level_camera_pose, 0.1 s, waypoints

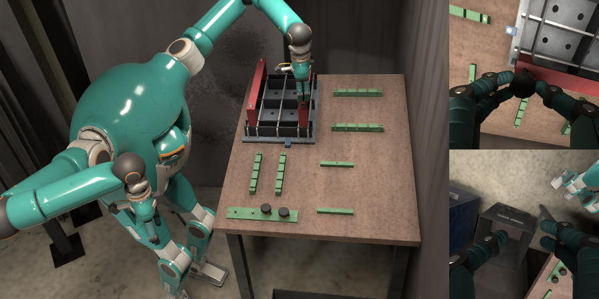R -327 1008 767, 0 100 0, -22 0 97, 39, tips 0 -29 146, 12 27 147, -12 27 147. L 107 1072 1328, 0 100 0, -2 0 100, 24, tips 0 21 145, 12 -20 146, -12 -20 147. Base. Camera 1267, -10 69 71, 99 14 0
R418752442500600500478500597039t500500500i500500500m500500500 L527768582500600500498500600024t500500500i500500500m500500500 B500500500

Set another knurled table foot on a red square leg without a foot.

L527768582500600500494500600008t500477491i500519493m500520493
